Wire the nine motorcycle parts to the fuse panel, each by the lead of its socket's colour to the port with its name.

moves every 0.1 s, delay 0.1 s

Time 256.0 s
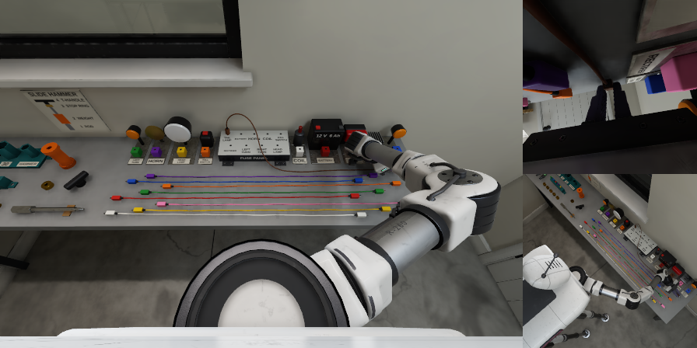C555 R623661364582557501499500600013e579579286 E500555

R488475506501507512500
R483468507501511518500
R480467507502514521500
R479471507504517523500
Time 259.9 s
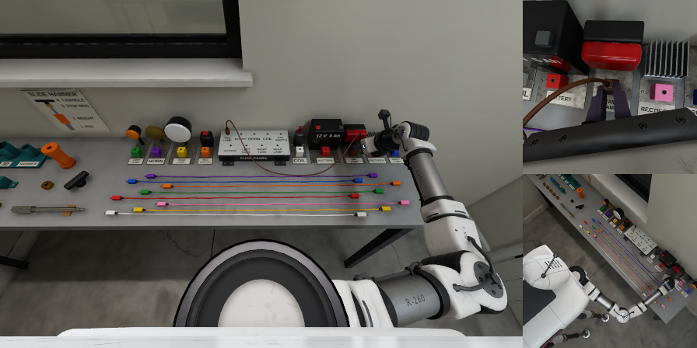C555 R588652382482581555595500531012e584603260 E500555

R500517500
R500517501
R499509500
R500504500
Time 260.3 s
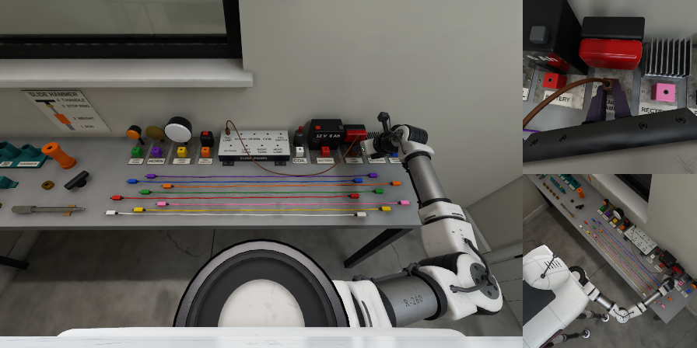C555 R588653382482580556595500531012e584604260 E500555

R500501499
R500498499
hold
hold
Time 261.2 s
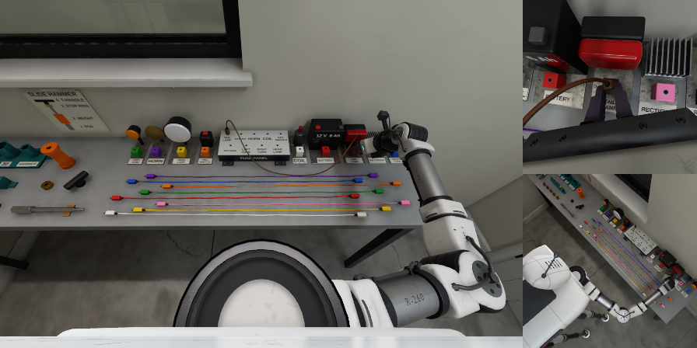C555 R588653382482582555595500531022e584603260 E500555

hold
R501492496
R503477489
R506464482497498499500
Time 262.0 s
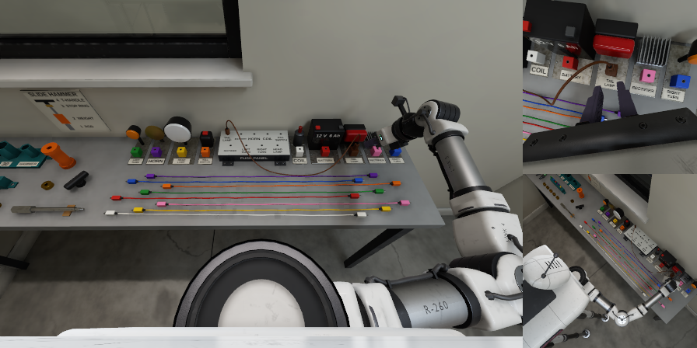C555 R591635371482589541591499541023e588591256 E500555

R502494485476479486500
R502498487477479484500
R502500488479480482500
R501502489480480481500
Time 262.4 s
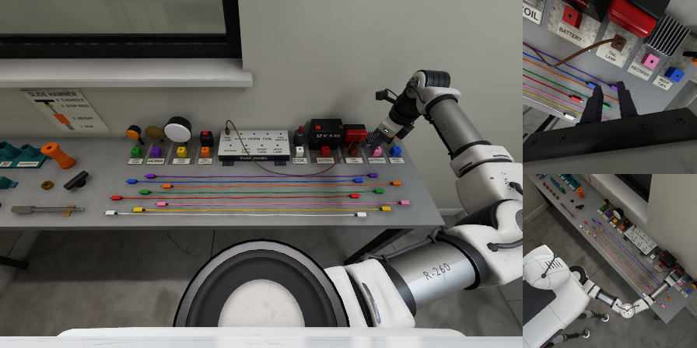C555 R592633365496600505574499567023e586576269 E500555

R500503490482479480500
R500505491484479478500
R500507491486479477500
R499509491487479476500
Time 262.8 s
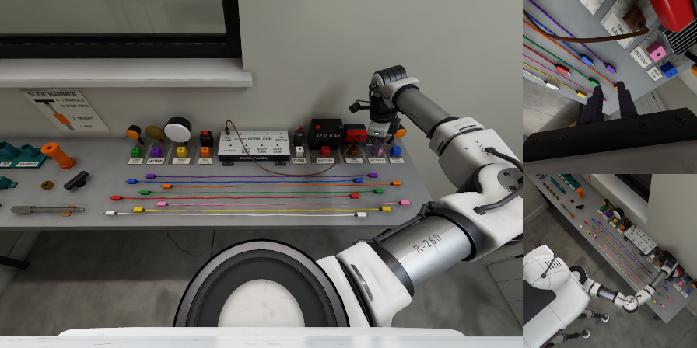C555 R592635360529594484550500587023e582567279 E500555

R498513492489479475500
R498519494492479475500
R496526496495479475500
R495530497496481478500
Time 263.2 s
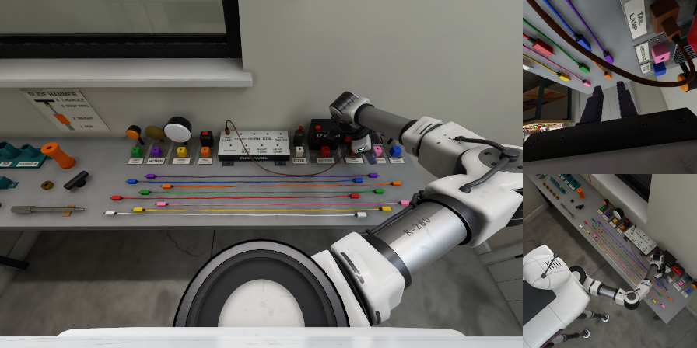C555 R592641357566574487520500598023e580563284 E500555

R494532499498484483500
R496525500499489489500
R498512500
R499503500
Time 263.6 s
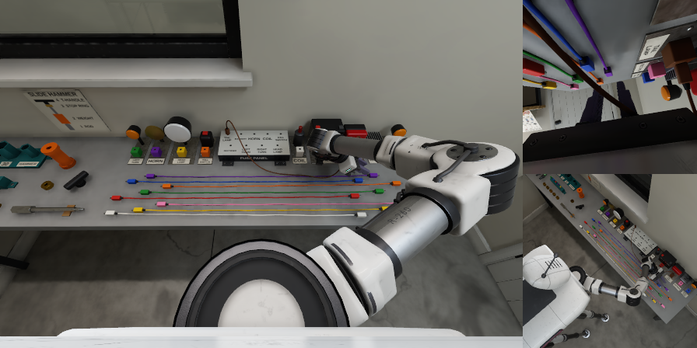C555 R590653356582557500499500600023e577567289 E500555

hold
hold
R513504500500500503500
R525508499500500506500
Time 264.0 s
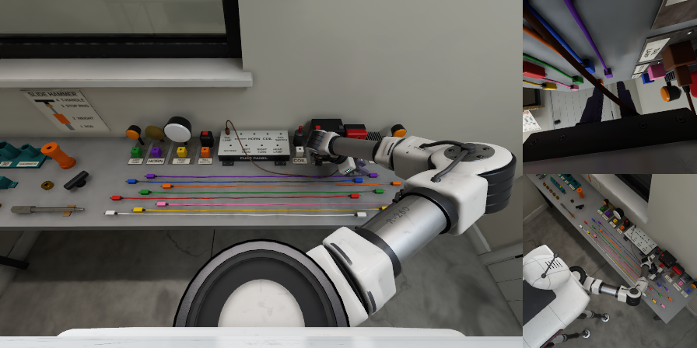C555 R590653357581558500499500600023e577568290 E500555

R527511499500500506500
R523513500500500504500
R515514500500500503500
R509513500500500501476
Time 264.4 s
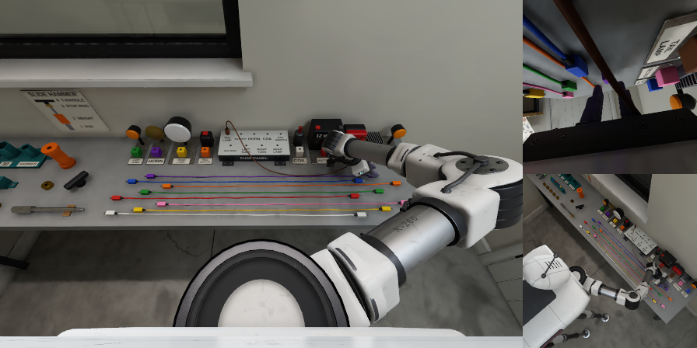C555 R601658356577564500500501600023e580569285 E500555

R504508500
hold
hold
hold
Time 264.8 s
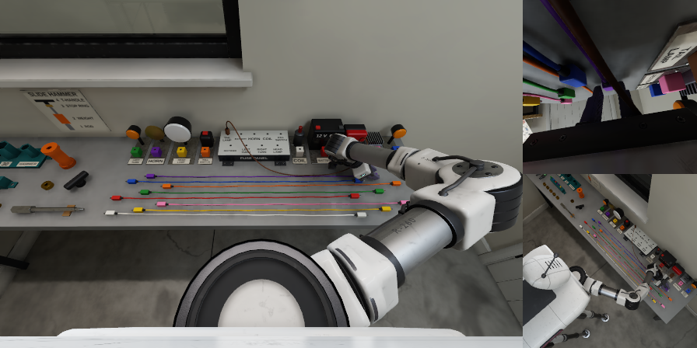C555 R602661356577564500499500600018e580572285 E500555

hold
R500498500500500501500
R496486502500502505500
R491473504501503509500
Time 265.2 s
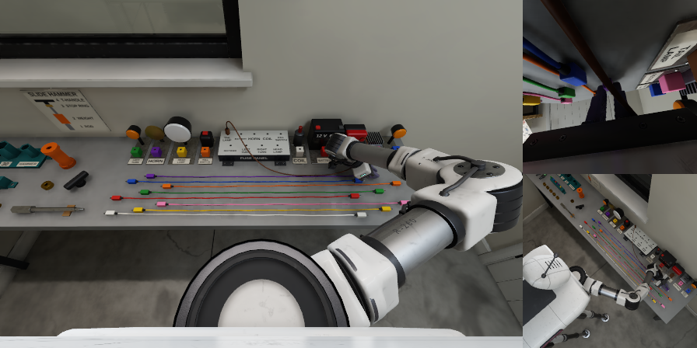C555 R602660356576565500500500600012e580571285 E500555

R485462506501504512500
R481456507501506515500
R472455511501508519500
R462459515502509522500
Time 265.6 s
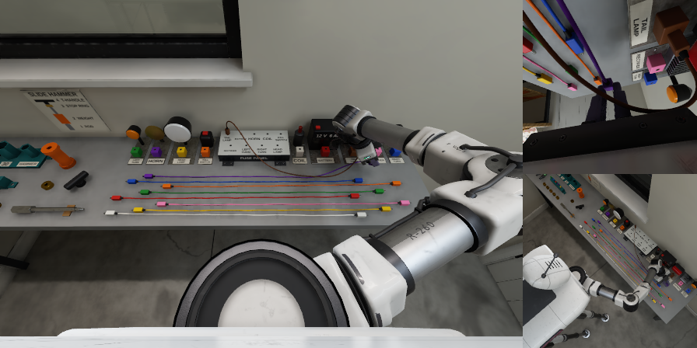C555 R595643359562579496507499600012e581563281 E500555

R450470519503511523500
R442481521504512523500
R437491522505512523500
R436496521506512523500
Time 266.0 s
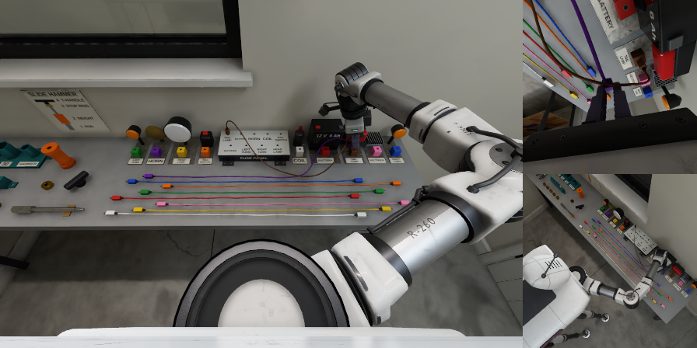C555 R573632367531595493524500597012e579561284 E500555

R435497520508512523500
R434497519509512523500
R434497517510512522500
R434497517511511521500e500526503
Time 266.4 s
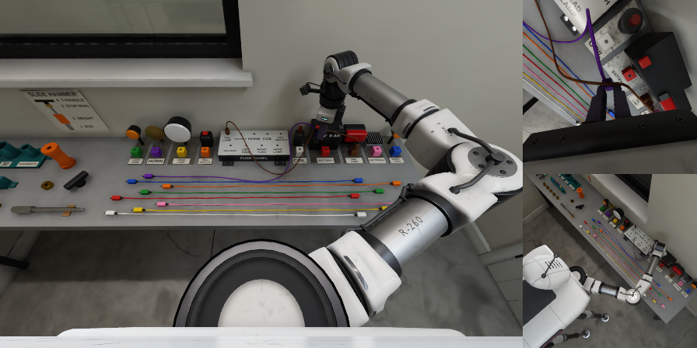C555 R545630376498600501541500591012e577568289 E500555

R434497518511511521500
R434497520512511521500
R436498521513511519500
R439502522514511518500
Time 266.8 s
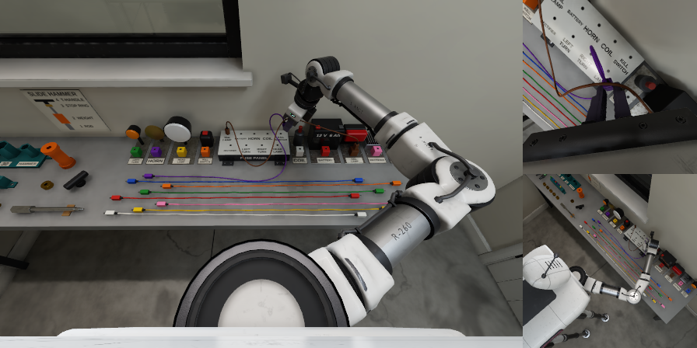C555 R517629383470593520556500583012e577578291 E500555

R445512522513511516500
R454523521511509513500
R471530522508506509500
R486531523505504505500
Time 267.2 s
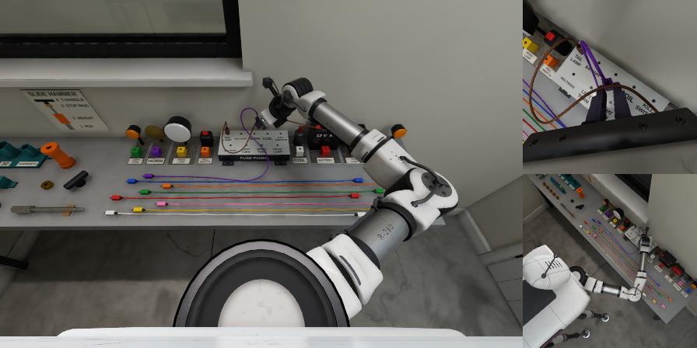C555 R495635392456580540568501574012e574590294 E500555

R494528519503503502500
R497521515502502501500
R499512508
hold
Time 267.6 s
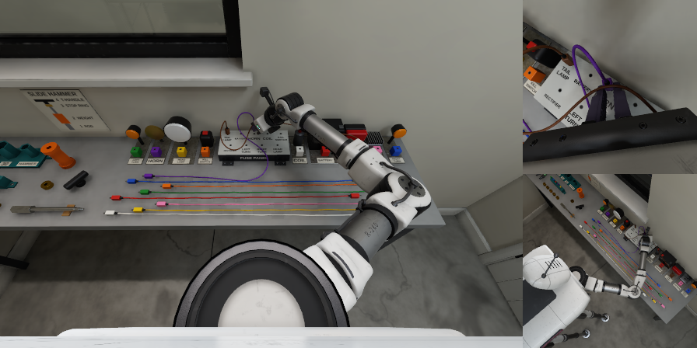C555 R492645400454577545570500571012e569598297 E500555

R500500500
hold
hold
hold
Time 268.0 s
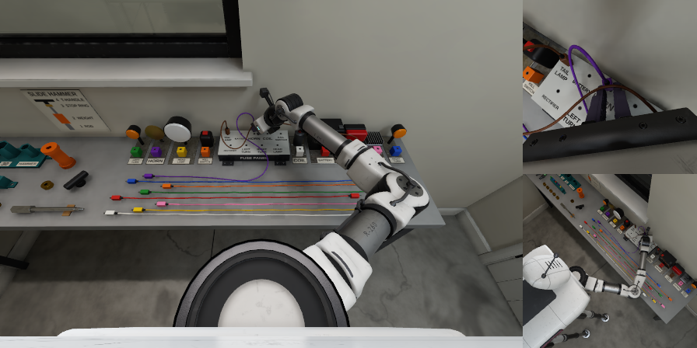C555 R492645400454577545570500571012e569599298 E500555

hold
hold
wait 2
R500505499
R500509498
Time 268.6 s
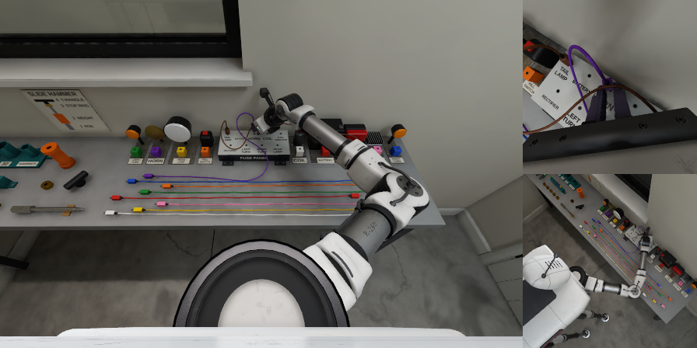C555 R492645400454577545570500571012e569599298 E500555

R500510498
R500508499
R500507500
R500506500
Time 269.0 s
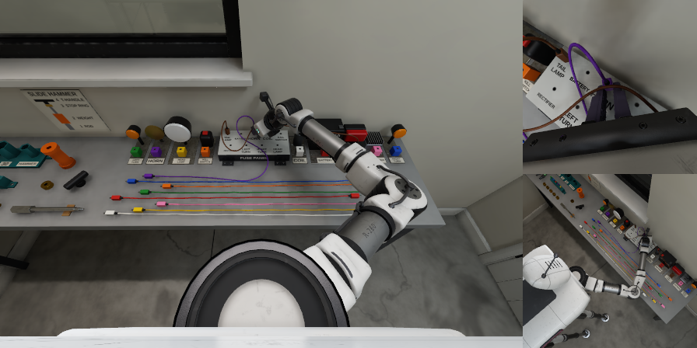C555 R492649399454577545570500571012e569601297 E500555

R500504500500500500500
hold
hold
R500509501
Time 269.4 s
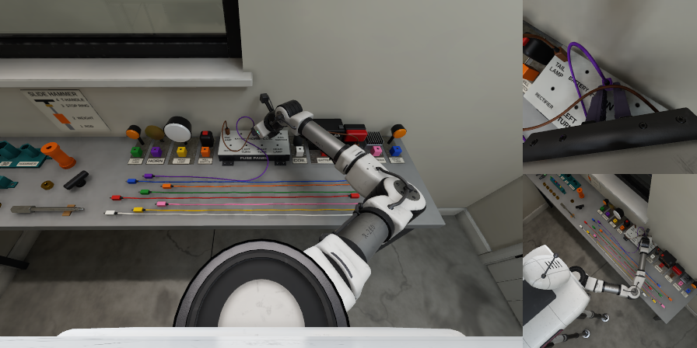C555 R492650400454576545570500571012e568602297 E500555

R499515501
R499515501
R499512502
R500508501
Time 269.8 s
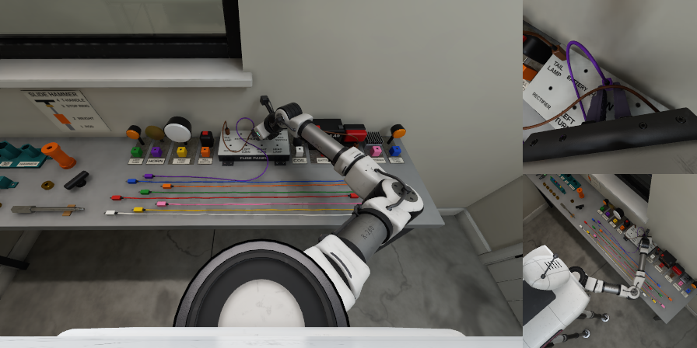C555 R492652400453576546570500571012e568603297 E500555

R500504501
R500501501
R500498500
hold
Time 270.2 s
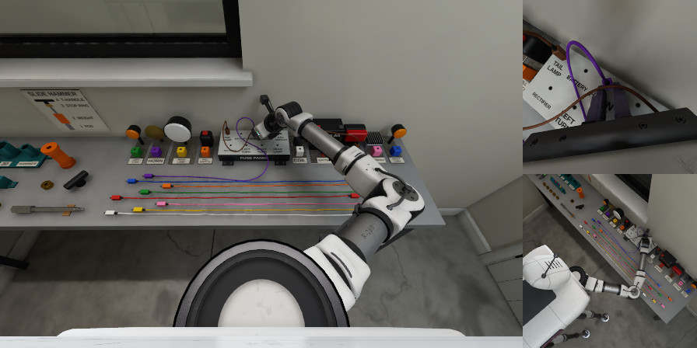C555 R492651400454576545570500571012e568603297 E500555

hold
R500498500500500500511
hold
hold
R500498500
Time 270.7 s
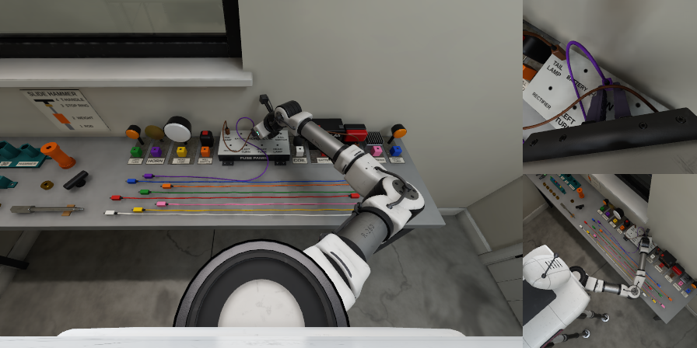C555 R492651399454577545570500571013e568602297 E500555

R501498499
R506487494
R511472487500499500500
R514461480500497499500
